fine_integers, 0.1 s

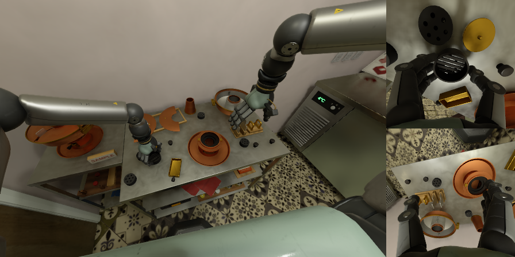R 466 -311 280, 0 0 -100, 0 100 0, 126, tips 0 -75 145, 23 74 147, 0 74 147, -23 74 147. L 513 138 39, -1 -1 -100, 71 -71 0, 65, tips 0 43 145, 23 -33 146, 0 -40 147, -23 -33 146. Base. Head -10 48. Camera 133 -14 660, 65 -11 -75, -17 -99 0
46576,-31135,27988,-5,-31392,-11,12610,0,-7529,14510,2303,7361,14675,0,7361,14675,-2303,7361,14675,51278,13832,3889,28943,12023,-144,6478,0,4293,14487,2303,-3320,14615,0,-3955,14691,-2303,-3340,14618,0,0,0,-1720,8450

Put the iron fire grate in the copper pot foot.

46527,-31132,28012,-6,-31406,-2,12610,0,-7528,14510,2303,7360,14675,0,7360,14675,-2303,7360,14675,51282,13795,6315,28943,12025,-135,4984,0,2939,14367,2303,-2765,14530,0,-2793,14567,-2303,-2772,14531,0,0,0,-1720,8450
